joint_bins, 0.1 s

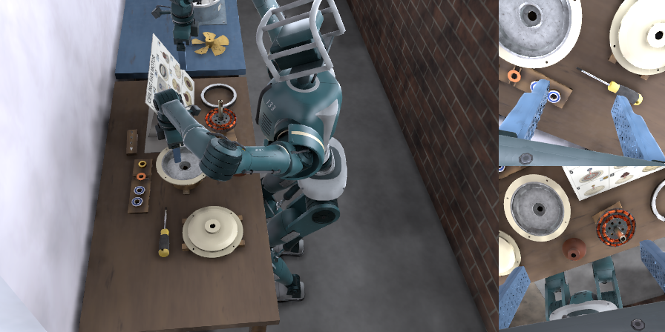R joints 150 21 -119 83 -37 97 -129, 403 -104 461, 0 0 -100, 0 -100 0, 110. L joints 134 37 -122 107 -57 80 -100, 415 159 286, -1 -1 -100, -39 92 0, 63. Torso joints 350. Base. Camera 158 1118 1371, 1 -64 -76, -100 -6 3

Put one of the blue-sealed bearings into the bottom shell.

128 128 128 128 128 128 128 255 118 123 124 119 124 122 135 125 128 128 128 128
